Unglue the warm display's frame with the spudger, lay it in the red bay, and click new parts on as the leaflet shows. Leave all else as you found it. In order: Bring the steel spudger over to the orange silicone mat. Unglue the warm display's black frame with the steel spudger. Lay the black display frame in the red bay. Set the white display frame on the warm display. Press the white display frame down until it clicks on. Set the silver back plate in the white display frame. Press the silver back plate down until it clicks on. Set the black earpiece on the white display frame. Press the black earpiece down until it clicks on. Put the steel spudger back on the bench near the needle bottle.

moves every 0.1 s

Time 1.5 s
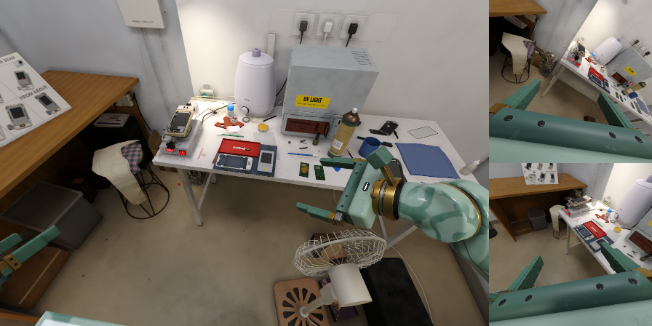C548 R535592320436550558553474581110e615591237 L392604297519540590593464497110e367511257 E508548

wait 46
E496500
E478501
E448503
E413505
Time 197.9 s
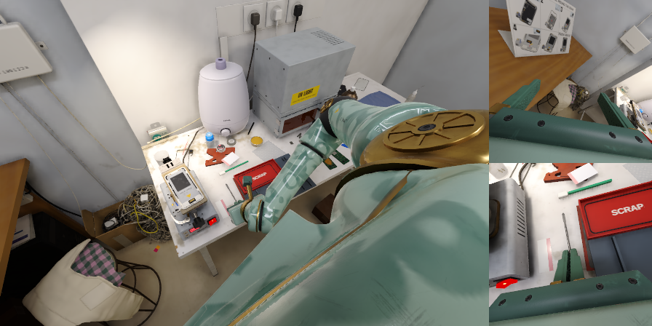C551 R493661338470577556588500547003e553575344 L384603184438541567557464574110e401510141 E454551

hold
hold
hold
hold
hold
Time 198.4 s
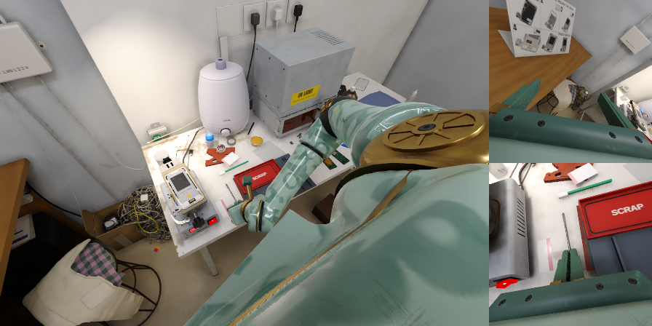C551 R493661337470577556588500547003e553575344 L384603184438541567557464574110e401510141 E454551

hold
hold
hold
hold
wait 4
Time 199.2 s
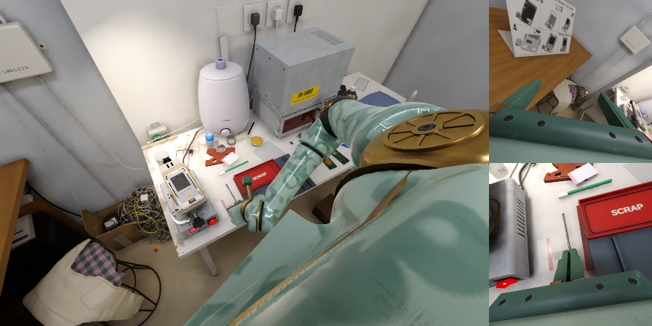C551 R493661337470577556588500547003e553575344 L384603184438541567557464574110e401510141 E454551

hold
hold
hold
hold
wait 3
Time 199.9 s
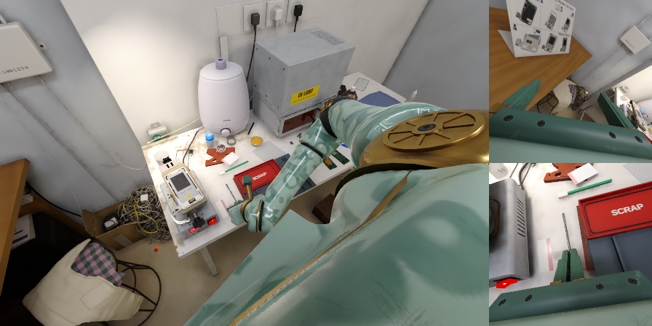C551 R493661337470577556588500547003e553575344 L384603184438541567557464574110e401510141 E454551

hold
hold
hold
hold
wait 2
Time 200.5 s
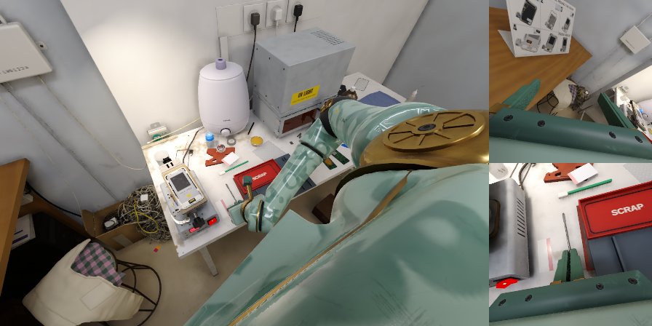C551 R493661337470577556588500547003e553575344 L384603184438541567557464574110e401510141 E454551

hold
hold
hold
hold
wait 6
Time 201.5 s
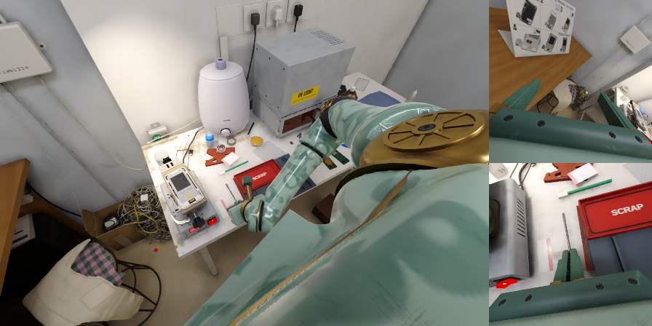C551 R493661337470577556588500547003e553575344 L384603184438541567557464574110e401510141 E454551

hold
hold
hold
hold
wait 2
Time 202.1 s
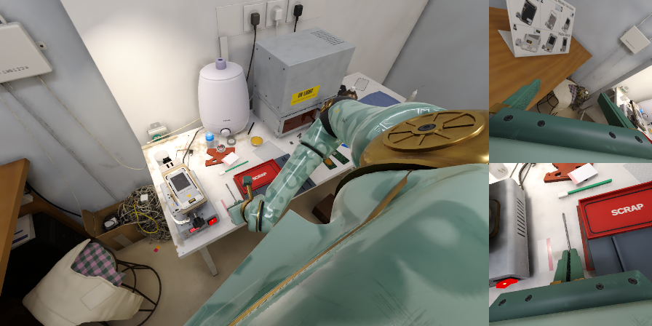C551 R493661337470577556588500547003e553575344 L384603184438541567557464574110e401510141 E454551

hold
hold
hold
hold
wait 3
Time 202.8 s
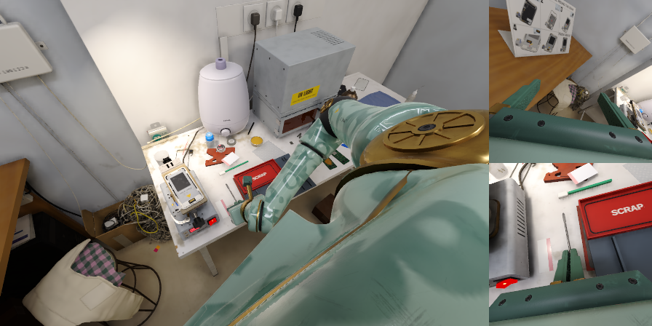C551 R493661337470577556588500547003e553575344 L384603184438541567557464574110e401510141 E454551

hold
hold
hold
hold
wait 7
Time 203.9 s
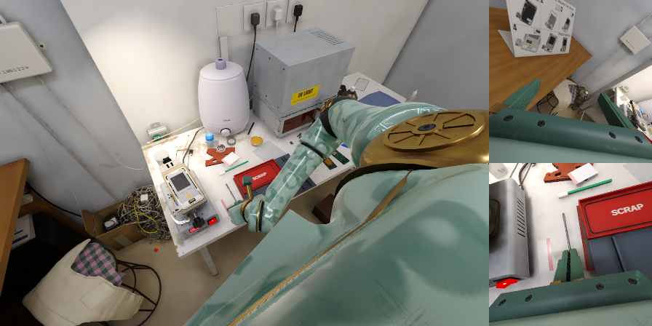C551 R493661337470577556588500547003e553575344 L384603184438541567557464574110e401510141 E454551

hold
hold
hold
hold
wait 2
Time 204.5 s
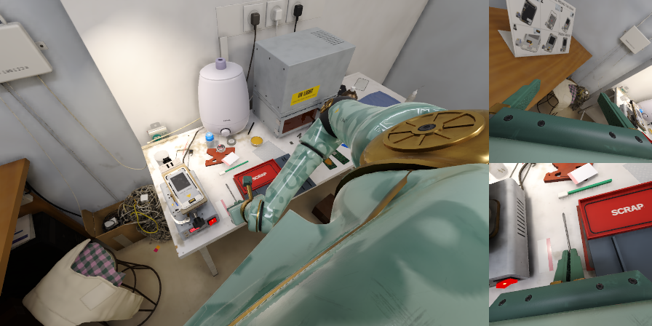C551 R493661337470577556588500547003e553575344 L384603184438541567557464574110e401510141 E454551

hold
hold
hold
hold
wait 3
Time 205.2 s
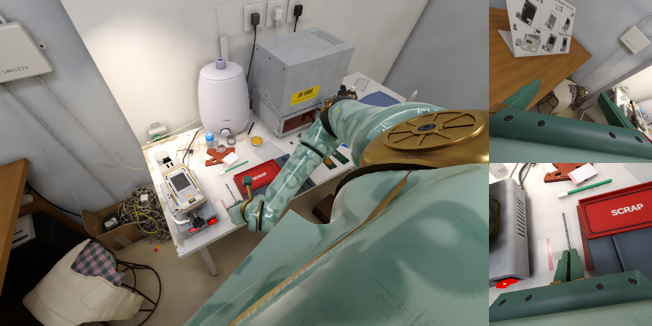C551 R493661337470577556588500547003e553575344 L384603184438541567557464574110e401510141 E454551

hold
hold
hold
hold
hold
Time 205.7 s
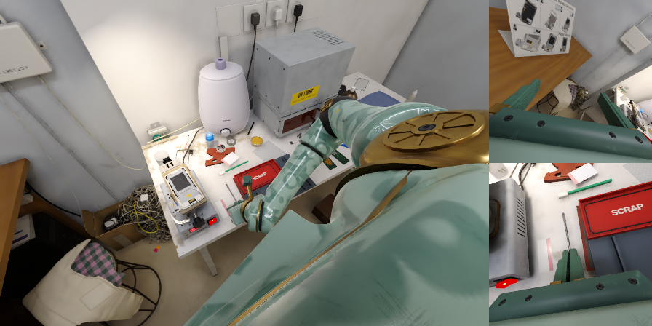C551 R493661337470577556588500547003e553575344 L384603184438541567557464574110e401510141 E454551

R500489500
R500477500
R499463501
R500454501
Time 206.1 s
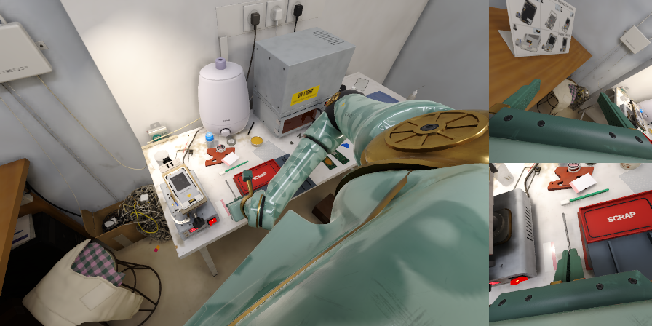C551 R492652337470577556588500547003e556571345 L384603184438540567557464574110e401510141 E454551

R506452503500502500500
R513457506501505500500
R524467510501509500500
R536478513501513500500e528480497
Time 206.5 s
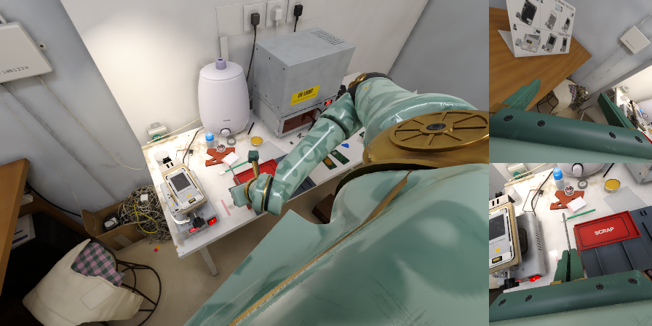C551 R498635339473577558591500542003e566562346 L384603184438540567557464574110e401510141 E454551

R547488517500516500500
R554494518500518500500
R557497518500520499500
R557497519501520499500
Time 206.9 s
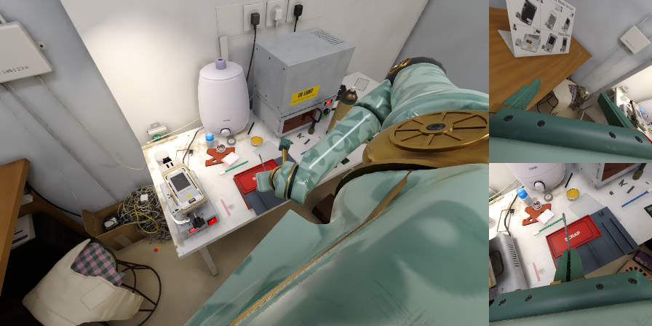C551 R519631346488577563598501518003e580553341 L384602184438540567557464574110e401510141 E454551

R556497519501519499500
R556497518500519500500
R557497518500519500500
R557497518500520499500
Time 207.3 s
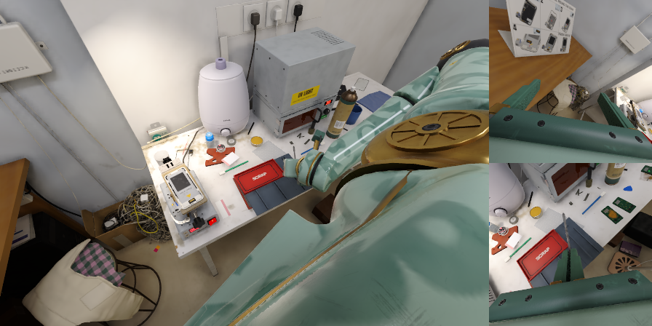C551 R543630354506577564600501490003e593542334 L384602184438540567557464574110e401510141 E454551

R557496518500519499500
R557497517500519500500e520479478
R556497516500519500500e518482478
R556497516500519500500e515486479
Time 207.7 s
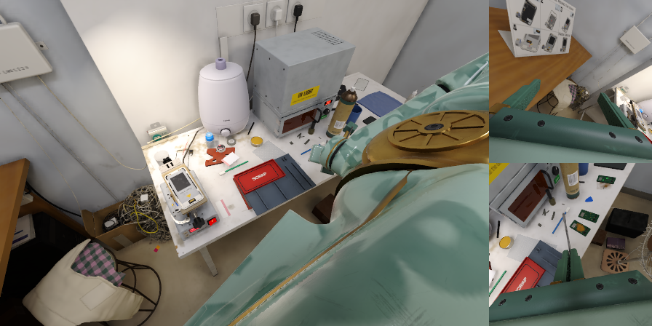C551 R566630361523577559593501463003e602533325 L384603184438540567557464574110e401510141 E454551

R556496517500519499500e512487482
R556496516500519499500
R555496516500519499500
R553497515500518500500
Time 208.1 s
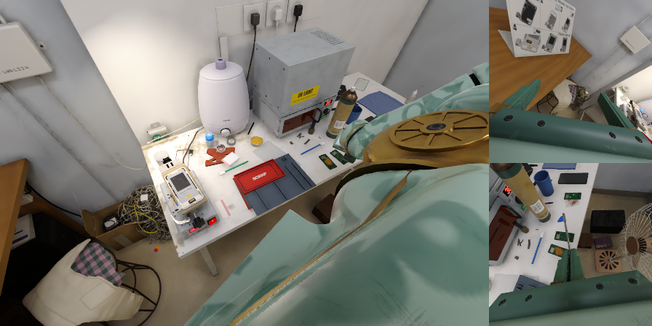C551 R590628368539577551579500439003e606528318 L384603184438540567557464574110e401510141 E454551

R550497514500518500500
R548497513500517499500
R547497513500516499500e502500497
R546497513501515500500
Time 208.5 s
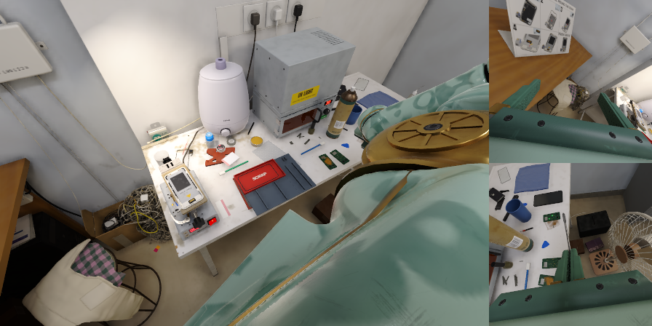C551 R608628373549577541564500423003e606526317 L384603184438540567557464574110e401510141 E454551

R545497512501515500500
R543497511500515499500
R534497510500512499500
R524497507500509500500
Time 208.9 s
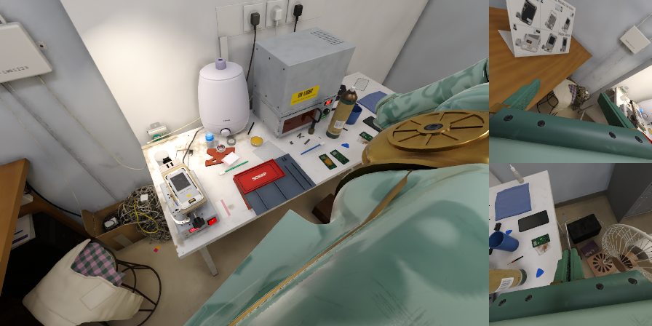C551 R627627378557577529545500411003e605527319 L384603184438541567557464574110e401510141 E454551

R513498503500505500500
hold
hold
hold
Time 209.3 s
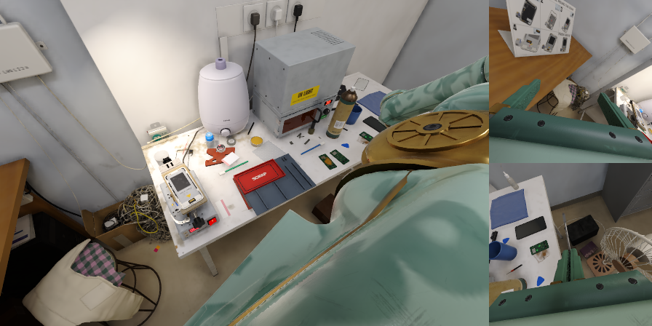C551 R631626379558577526541500409003e605528320 L384603184438541567557464574110e401510141 E454551

hold
R500500500
hold
hold
B501498500
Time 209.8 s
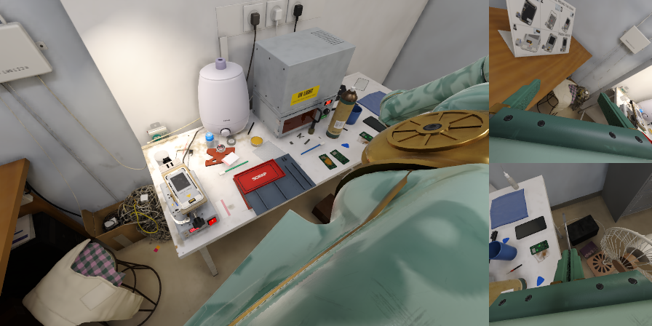C551 R631626379558577526541500409003e605528320 L384603184438540567557464574110e401510141 E454551

B504491498
B508481496
B513470493
B517461492
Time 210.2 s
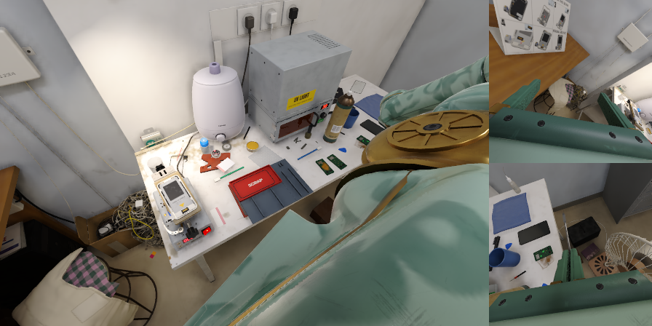C551 R631626380558577526541500409003e604528318 L384603184438540568557464574110e401510139 E454551

B520452490
B523445488
B525440487
B526438487
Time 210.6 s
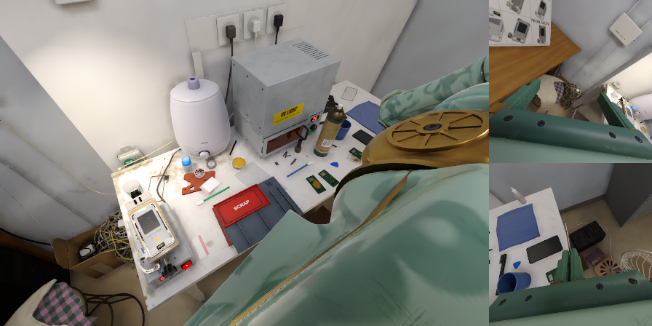C551 R631626379558577526541500409003e603528317 L384603184438540567557464574110e400510137 E454551

B527437487
B526438487
B525441487
B523447488
